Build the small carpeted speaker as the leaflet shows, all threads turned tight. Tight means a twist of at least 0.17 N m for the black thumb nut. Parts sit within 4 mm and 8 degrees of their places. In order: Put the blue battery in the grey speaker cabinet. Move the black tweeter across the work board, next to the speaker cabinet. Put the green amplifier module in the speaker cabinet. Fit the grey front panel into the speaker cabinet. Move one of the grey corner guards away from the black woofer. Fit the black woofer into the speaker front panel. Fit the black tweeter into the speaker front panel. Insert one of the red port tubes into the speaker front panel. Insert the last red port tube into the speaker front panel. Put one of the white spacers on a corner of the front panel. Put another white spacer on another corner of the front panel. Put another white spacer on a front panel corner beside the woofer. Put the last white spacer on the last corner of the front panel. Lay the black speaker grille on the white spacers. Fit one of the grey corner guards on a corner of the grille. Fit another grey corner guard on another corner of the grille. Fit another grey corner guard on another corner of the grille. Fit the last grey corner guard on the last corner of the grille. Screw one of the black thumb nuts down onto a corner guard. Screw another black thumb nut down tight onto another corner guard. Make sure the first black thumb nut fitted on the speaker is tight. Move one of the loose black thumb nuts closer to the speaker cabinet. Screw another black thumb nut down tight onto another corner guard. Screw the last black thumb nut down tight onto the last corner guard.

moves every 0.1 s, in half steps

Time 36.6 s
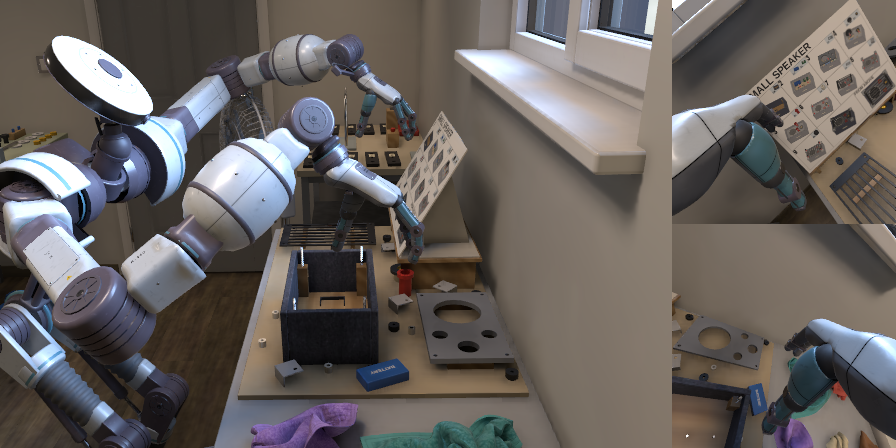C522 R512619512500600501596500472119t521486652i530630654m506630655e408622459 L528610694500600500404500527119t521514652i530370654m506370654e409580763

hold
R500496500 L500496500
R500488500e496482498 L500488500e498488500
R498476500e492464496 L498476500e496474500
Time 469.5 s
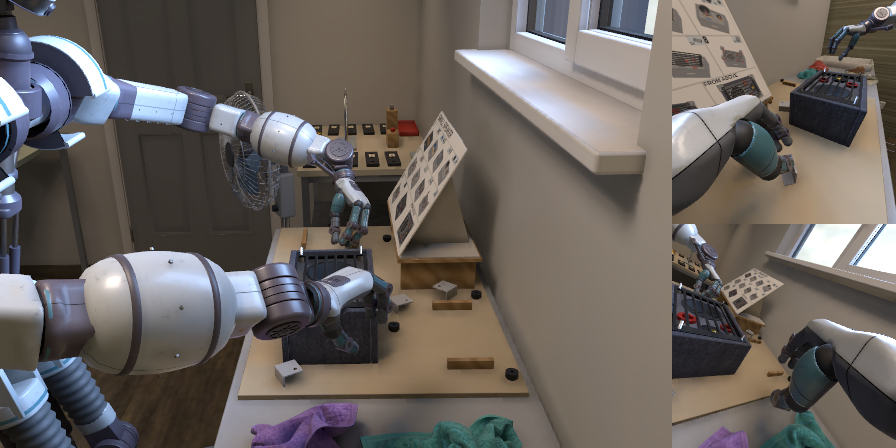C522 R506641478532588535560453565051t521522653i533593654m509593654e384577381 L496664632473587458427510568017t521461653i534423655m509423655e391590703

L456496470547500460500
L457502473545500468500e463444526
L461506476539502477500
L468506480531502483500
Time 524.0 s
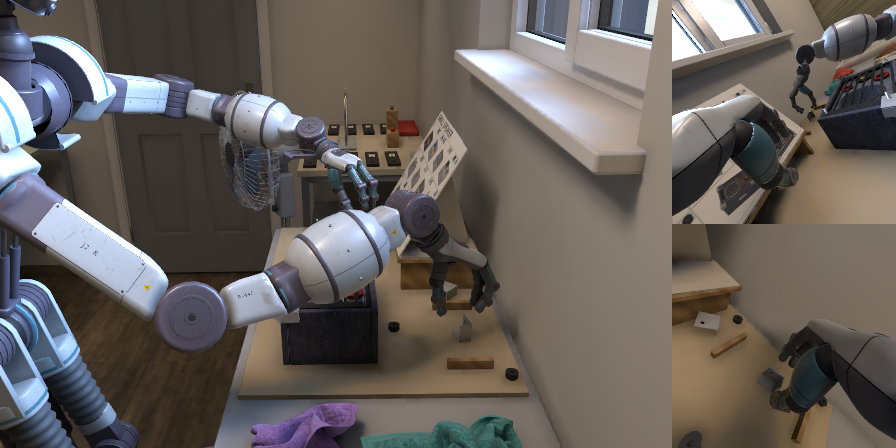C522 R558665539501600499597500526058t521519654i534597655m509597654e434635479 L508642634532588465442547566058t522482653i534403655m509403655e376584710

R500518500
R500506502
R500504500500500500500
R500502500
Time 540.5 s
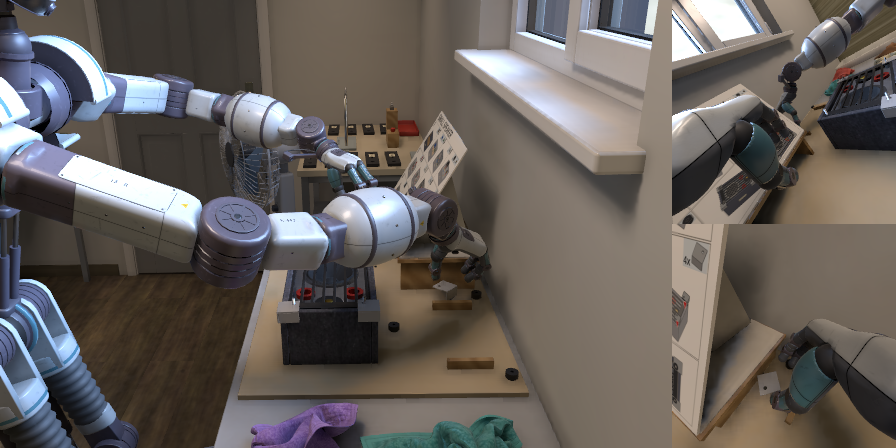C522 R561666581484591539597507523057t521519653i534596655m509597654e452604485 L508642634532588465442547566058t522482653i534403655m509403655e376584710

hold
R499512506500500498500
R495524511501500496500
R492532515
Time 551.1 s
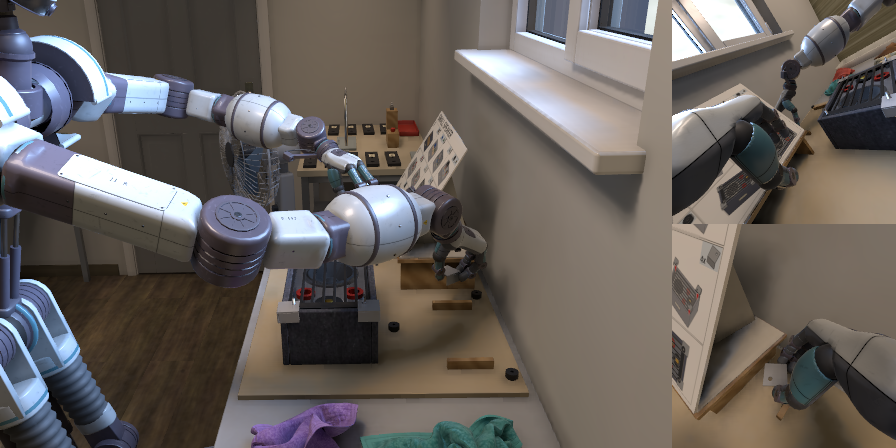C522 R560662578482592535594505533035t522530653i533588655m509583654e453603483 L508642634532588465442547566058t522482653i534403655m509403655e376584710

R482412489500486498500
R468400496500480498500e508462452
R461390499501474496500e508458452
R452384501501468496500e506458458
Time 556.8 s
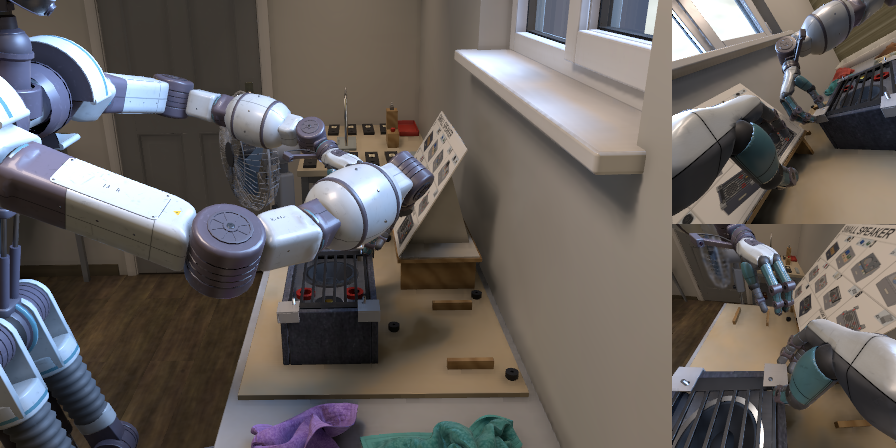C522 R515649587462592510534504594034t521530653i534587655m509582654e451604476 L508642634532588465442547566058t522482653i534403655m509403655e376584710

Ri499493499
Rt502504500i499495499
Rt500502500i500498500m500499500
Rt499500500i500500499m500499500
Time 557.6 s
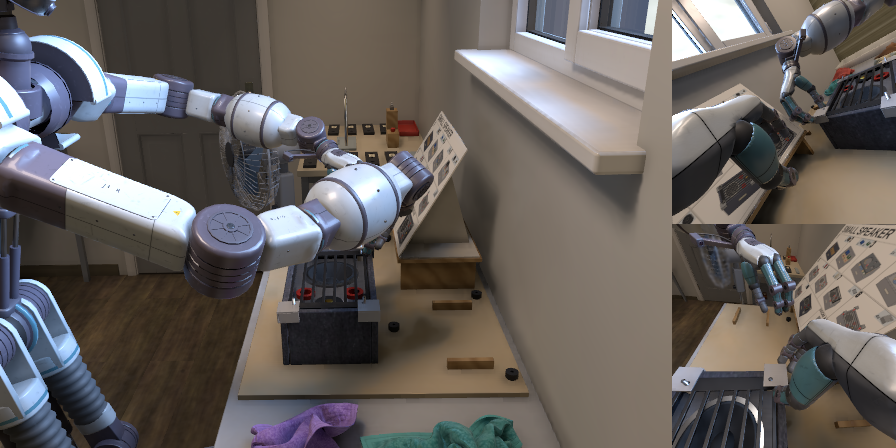C522 R515649587462592510534504594037t521529653i534590655m509584654e451604476 L508642634532588465442547566058t522482653i534403655m509403655e376584710

Rt500491500i500507500m500509501
Rt501486500i500509500m500512501
Rt501486500i500505500m500510501
Rt501489500m500506500
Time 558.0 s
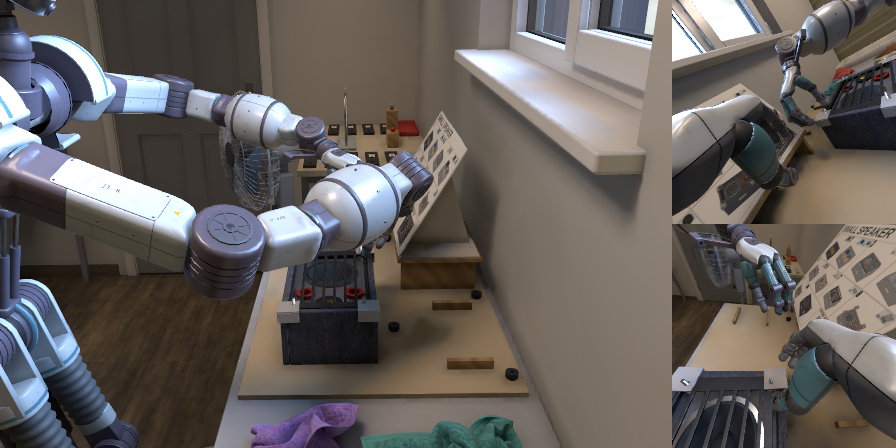C522 R515650587462592510534504594060t522516653i534598655m509596655e451605476 L508642634532588465442547566058t522482653i534403655m509403655e376584710

hold
Rt500499500
Rt499505500
R502498499t499506500
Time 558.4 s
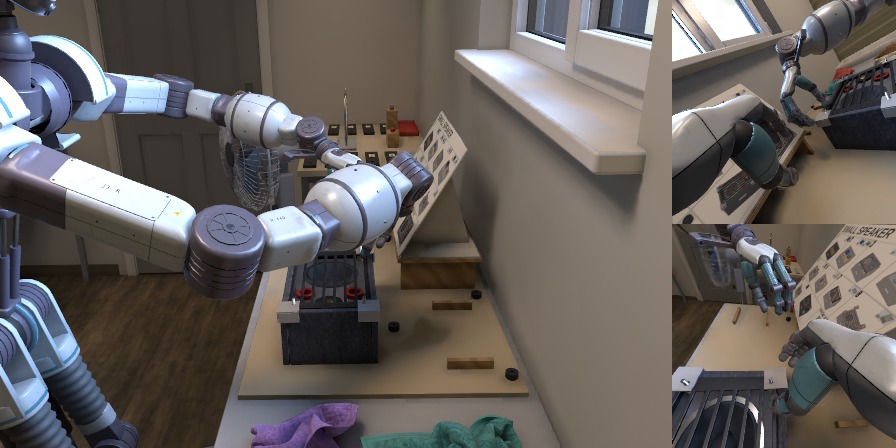C522 R515650587462592510534504594062t522515653i534598655m509597654e451605476 L508642634532588465442547566058t522482653i534403655m509403655e376584710

R507486498
R511470497e508478500
R515460498e512472501
R517460496e511474505
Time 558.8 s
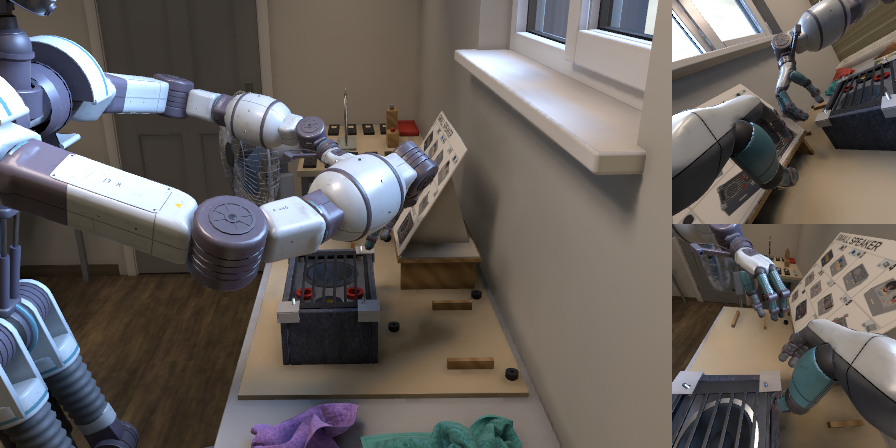C522 R517643587462592510534504594059t521518653i534598655m509597654e453601476 L508642634532588465442547566058t522482653i534403655m509403655e376584710

R511474497
R506484500
hold
hold
hold
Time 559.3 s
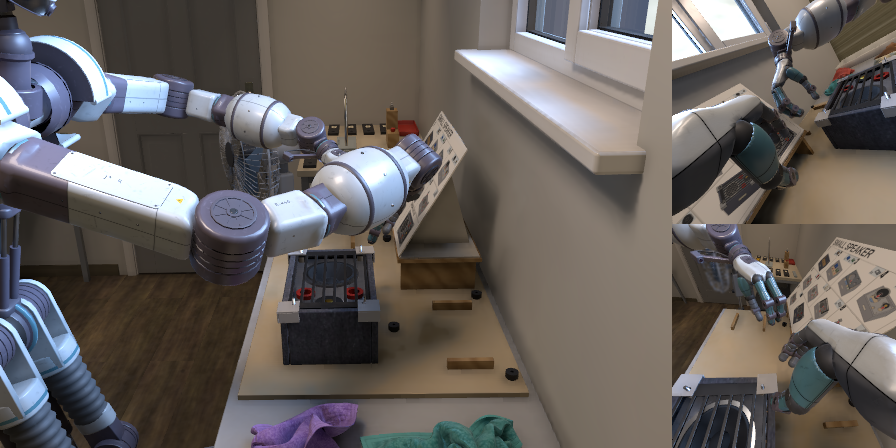C522 R518641586462592510534504594059t521518653i534598655m509597654e454599476 L508642634532588465442547566058t522482653i534403655m509403655e376584710

R506498468501496496500t500501500i500498500m500498500
R510496435500492490500t500505500i500494500m500495500
R512500404499486481500t500508500
R511510391498478475500t500504500i500494500m500495500e480500421
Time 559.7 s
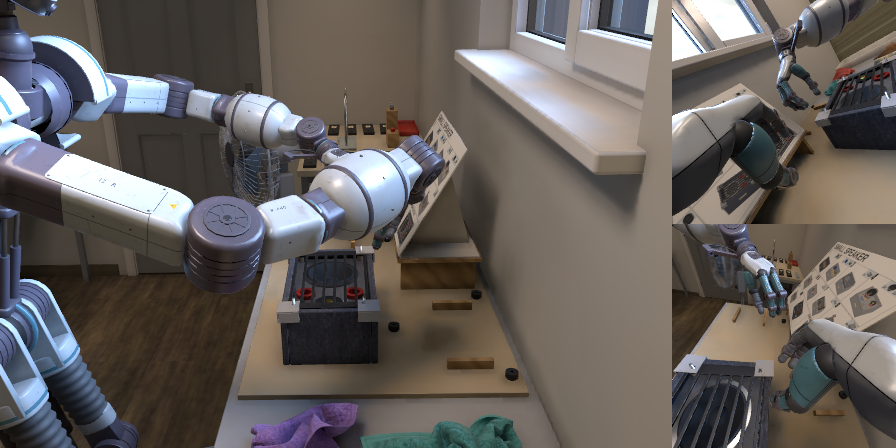C522 R520640575469595508529502596050t521522653i534593655m509593654e452599468 L508642634532588465442547566058t522482653i534403655m509403655e376584710

R511536391499474471500t500503500i500495500m500495500e476510422
R509562405498472468500t500503500e471522433
R506588427495474470500e471534452
R505590446496478474500t500501500i500499500e473534467
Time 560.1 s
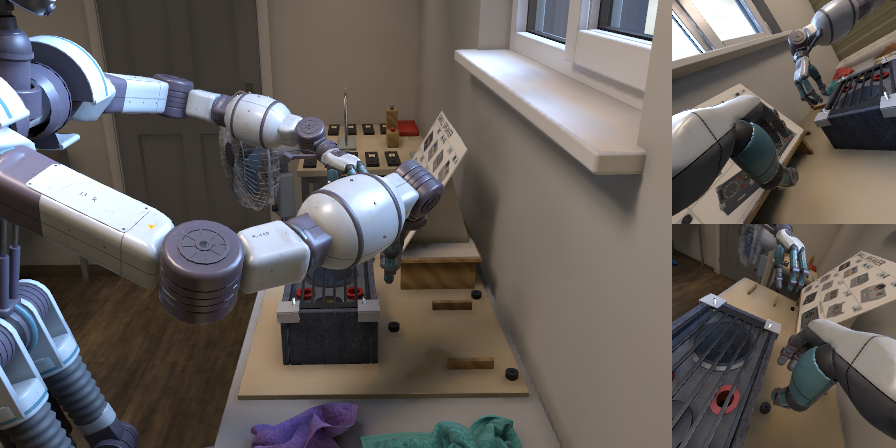C522 R523652554490600502510499599042t521526653i534588655m509588654e446603453 L508642634532588465442547566058t522482653i534403655m509403655e376584710

R503578464496484483500t500504499i499497499m500497499
R501558478499490489500t500501500i499500500m500499500
R500530490t500502500i500499500m500499500
R499514496499500498500t500500501i500502501m500501501
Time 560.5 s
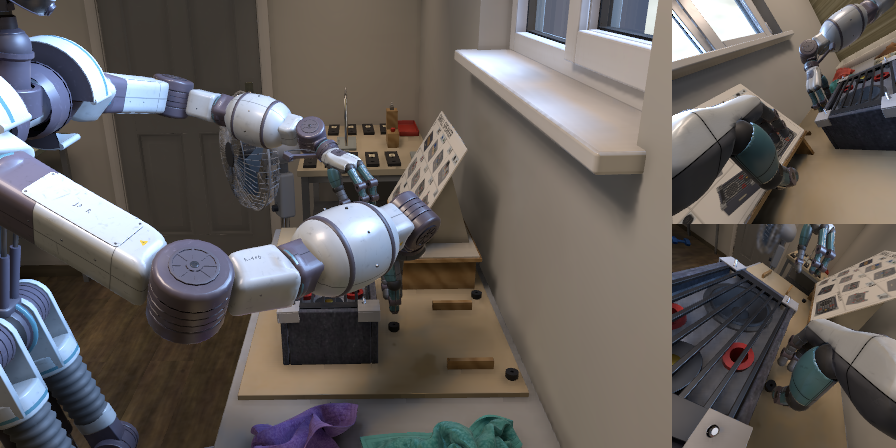C522 R524665549499600501502499600038t521528653i533587655m509587654e443609450 L508642634532588465442547566058t522482653i534403655m509403655e376584710

R500504500i500501500
Rm500501500
hold
hold
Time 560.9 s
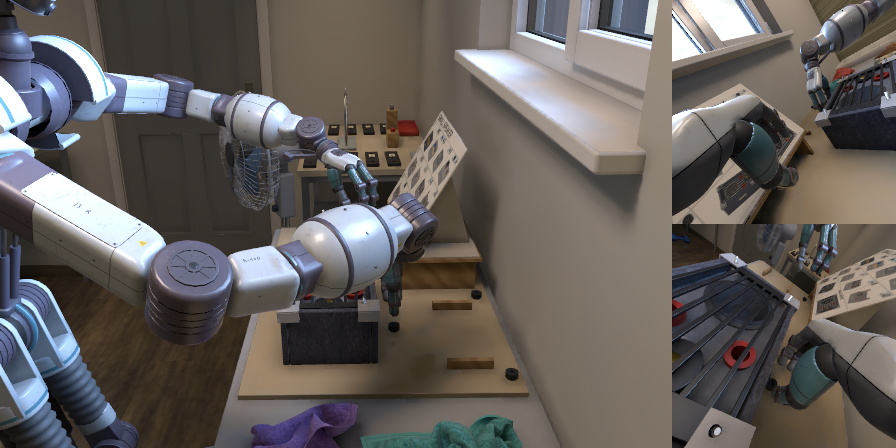C522 R524666549500600500502500600039t521528653i533588655m509588654e443609450 L508642634532588465442547566058t522482653i534403655m509403655e376584710

R502518500500498500500
R501538502
R500552502
R500550500
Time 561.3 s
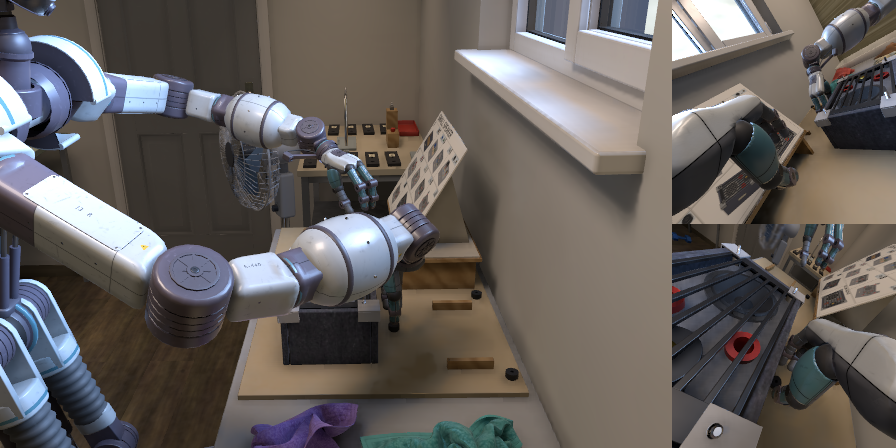C522 R524672549500600500501500600039t521528653i533588655m509588654e442612452 L508642634531588465442547566058t522482653i534403655m509403655e376584710

R500546500
R500538500
R500520500
hold
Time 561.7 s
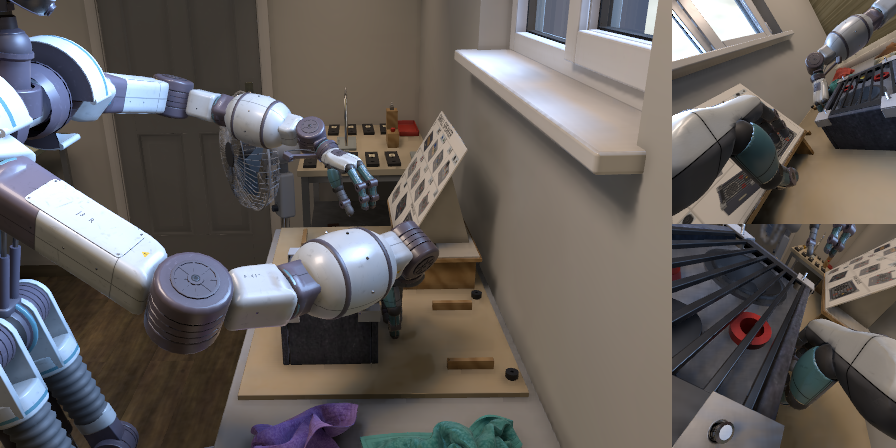C522 R524679549500600500501500600039t521528653i533588655m509588654e441615454 L508642634532588465442547566058t522482653i534403655m509403655e376584710

hold
R500500500t500502500i500498500m500498500
R500498500t500506500i500495500m500495500
hold
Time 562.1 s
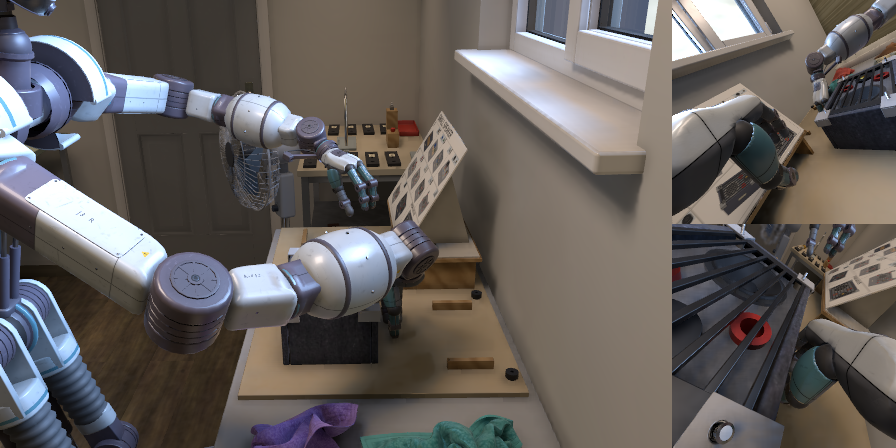C522 R524679549500600500501500600033t522532653i533585655m509585654e441615454 L508642634532588465442547566058t522482653i534403655m509403655e376584710

Rt500505500i500495500m500495500
Rt500505500i500495500m500495500
Rt500504500i500495500m500495500
Rt500505500i500495500m500495500
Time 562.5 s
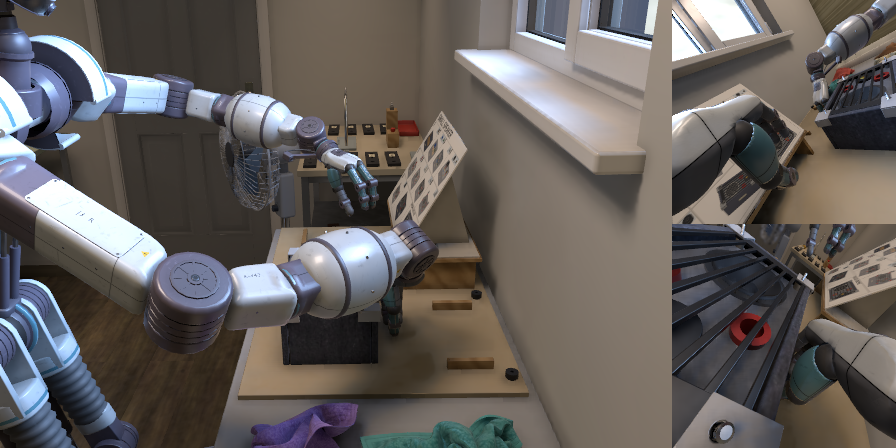C522 R524679549500600500501500600021t522537653i533579655m509579654e441615454 L508642634532588465442547566058t522482653i534403655m509403655e376584710

Rt500505500i500495500m500495500
Rt500502500i500495500m500498500
Rt499500500i500494500m500501500
R500496500t500505498i500499499m500498499e503492495
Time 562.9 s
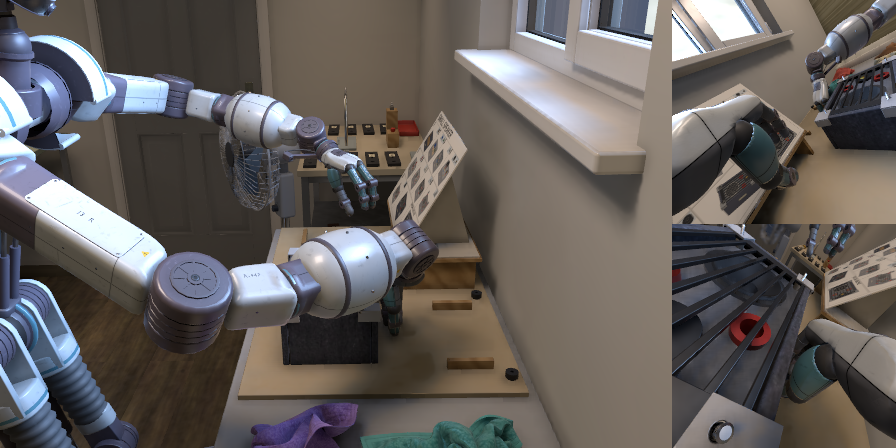C522 R524679549500600500501500600018t521538654i534574655m509578655e441615454 L508642634532588465442547566058t522482653i534403655m509403655e376584710

R500470500t501510497i500498498m500495498
R500438498500498500500i500499499m500496499
R500410498500494500500i499497499m499495498
R497402497500488500500t501509498
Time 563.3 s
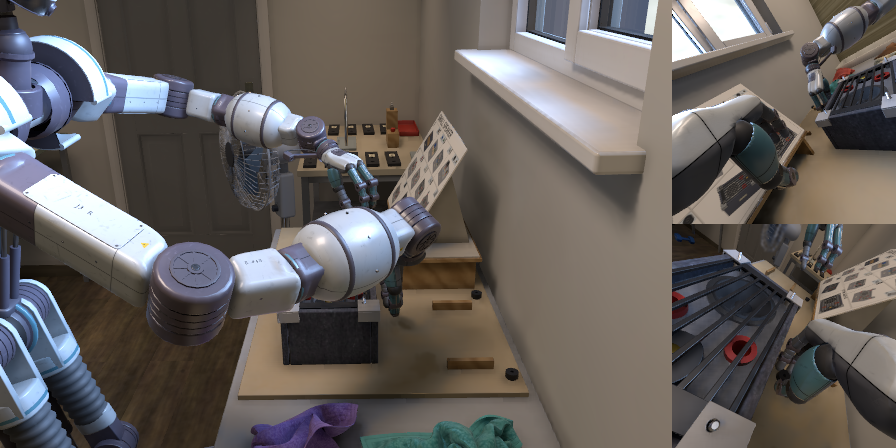C522 R524665549500600500498500600016t522540653i534575654m509577655e443610451 L508642634532588465442547566058t522482653i534403655m509403655e376584710

R492400498500484502500i499496499e517454490
R489400495500484502500t501510498i499495499m500494498e517450490
R483396492500480502500t501511497e515450489
R478390488500476502500t501512497i499495498m500493498e513452489
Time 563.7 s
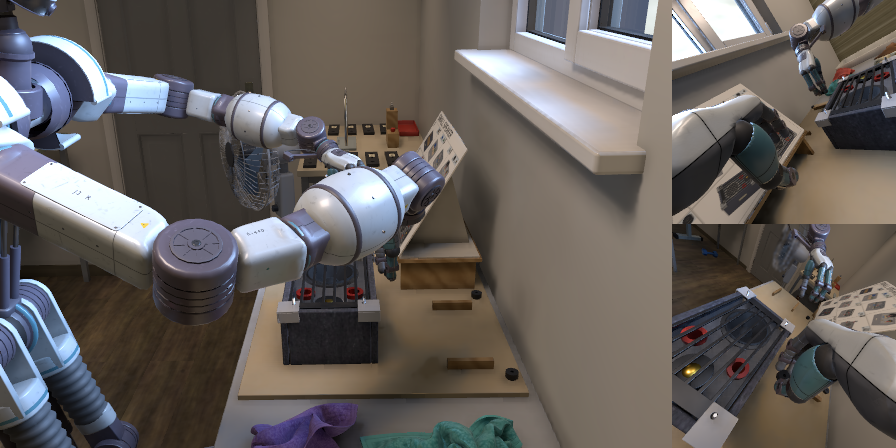C522 R521643547501600500484500599015t522540653i533575655m509577655e446600449 L508642634532588465442547566058t522482653i534403655m509403655e376584710

R467390484501474502500e510454486
R456392479500472502500e505454481
R443396471500470502500e501458471
R430410466500470502500e493468463
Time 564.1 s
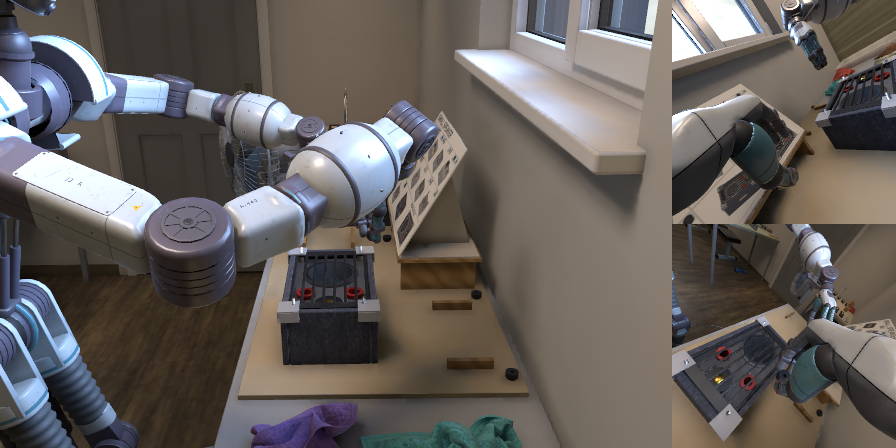C522 R511621542501600500465500594015t522541653i533575654m509577655e447590444 L508642634532588465442547566058t522482653i534403655m509403655e376584710

R416434458500470502500e483482452
R405450452500470502500e473490444
R396488447499470504500e464508439
R395520449499472504500e457522440
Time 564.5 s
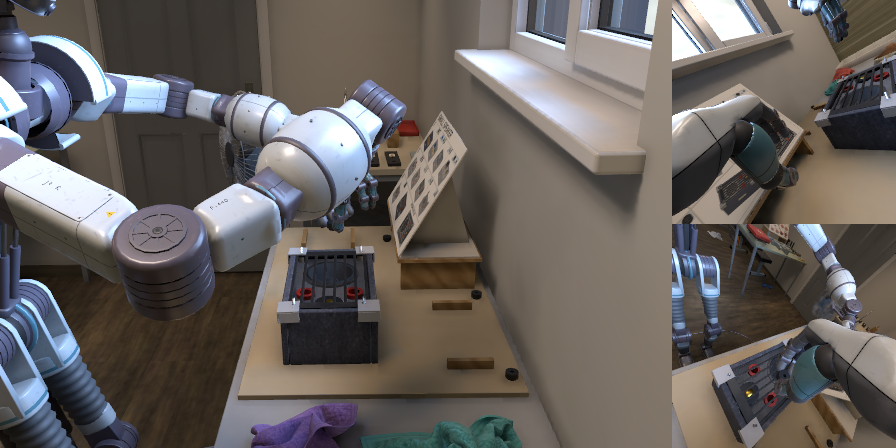C522 R490614532501600500446501584015t522541653i533575654m509577655e441589432 L508642634532588465442547566058t522482653i534403655m509403655e376584710

R404552456501474504500e456532446
R419576461501476504500e456540454
R441598471499478504500e462546470
R461600482500482502500e471544485
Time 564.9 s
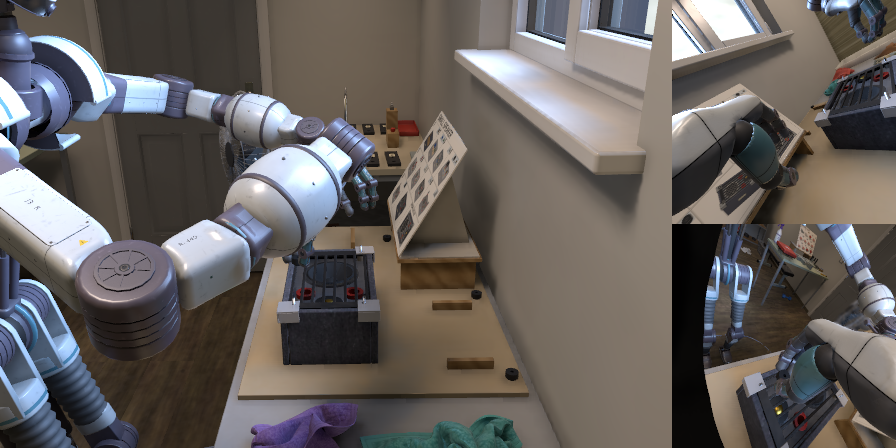C522 R475630525501600500432500574015t522541653i533575654m509577655e432596422 L508642634532588465442547566058t522482653i534403655m509403655e376584710

R480584491500488502500e481534495
R491562496500494502500
R498534500
R498516500
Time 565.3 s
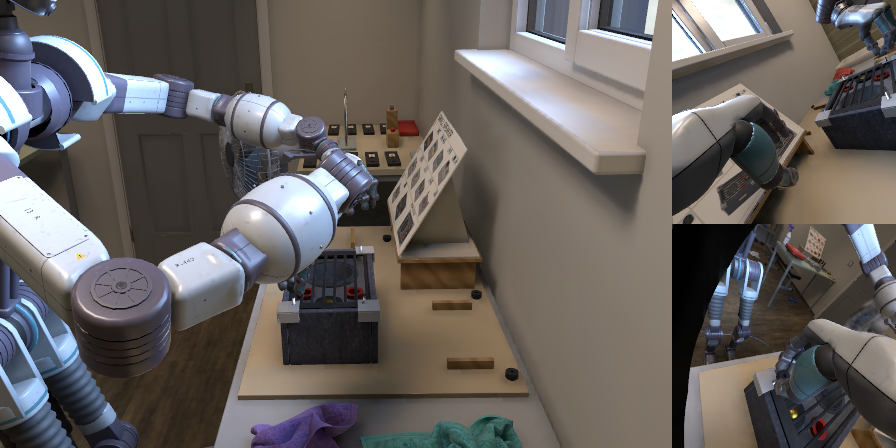C522 R473642524500600500429500571015t522541653i533575654m509577655e429602422 L508642634532588465442547566058t522482653i534403655m509403655e376584710

R500504500500498500500
hold
hold
hold
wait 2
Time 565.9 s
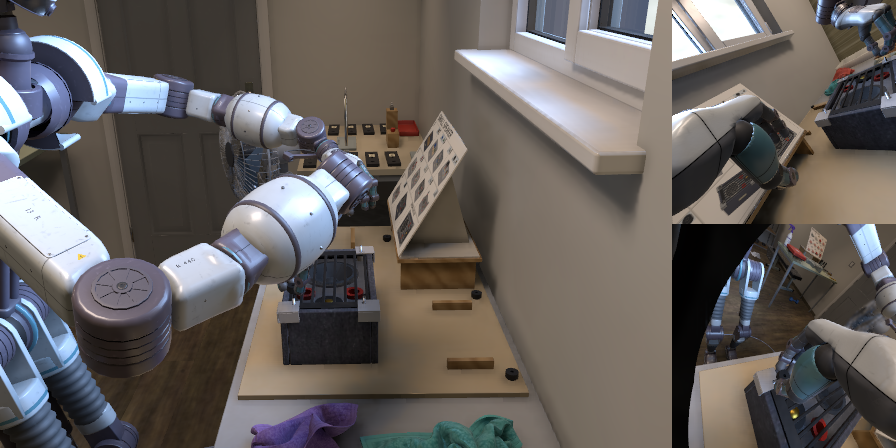C522 R473642524500600500429500570015t522541653i533575654m509577655e429602422 L508642634532588465442547566058t522482653i534403655m509403655e376584710

R499506496
R500512494
R499512496
R498508500
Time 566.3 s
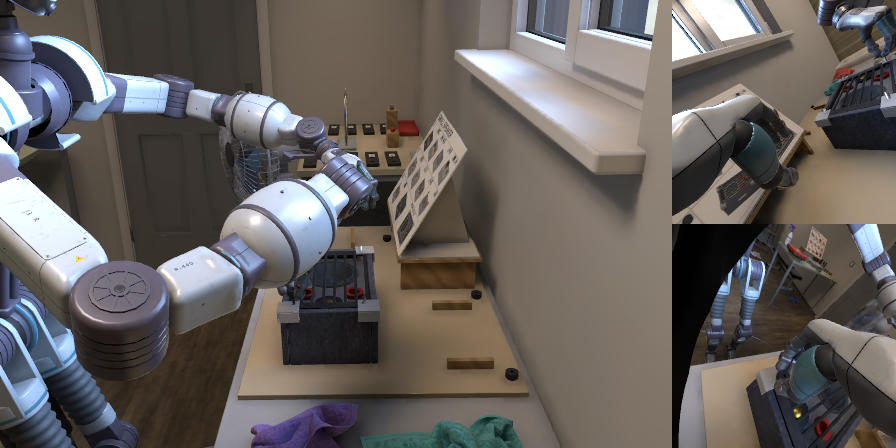C522 R473644523500600500429500570015t522541653i533575654m509577655e428603421 L508642634532588465442547566058t522482653i534403655m509403655e376584710

R500504502
R500504502
R499504504
hold
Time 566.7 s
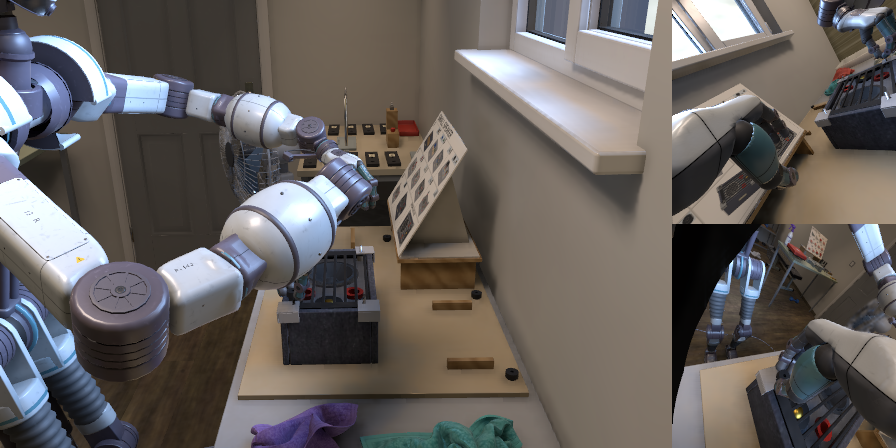C522 R473645524500600500429500570015t522540653i533575654m509577655e428604422 L508642634532588465442547566058t522482653i534403655m509403655e376584710

R500504502
hold
R500504500
Rm500493497
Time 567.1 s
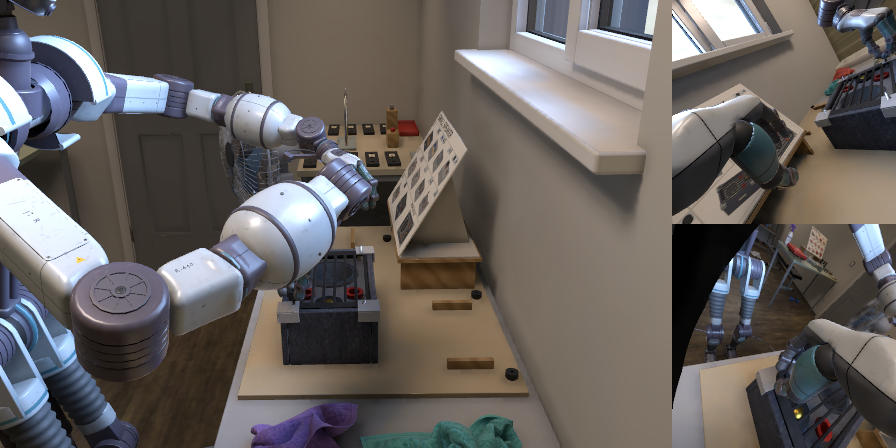C522 R473645524500600500429500570015t522540653i533575654m509577655e428604422 L508642634532588465442547566058t522482653i534403655m509403655e376584710

hold
hold
R500500500
R500496500
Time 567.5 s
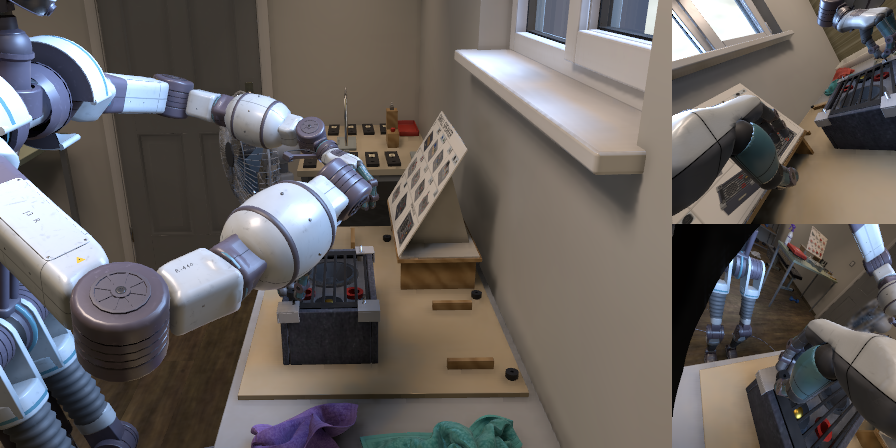C522 R473645524500600500429500570015t522540653i533574654m509577655e428604422 L508642634532588465442547566058t522482653i534403655m509403655e376584710

R499496498
R500496494
R499500496
R500504500
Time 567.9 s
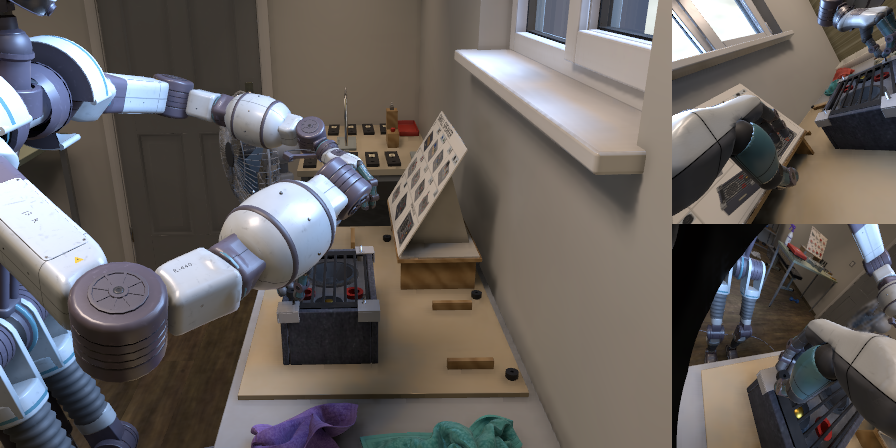C522 R473644523500600500429500570015t522540653i533574654m509577655e428603421 L508642634532588465442547566058t522482653i534403655m509403655e376584710

hold
R501504502
R500506502
hold
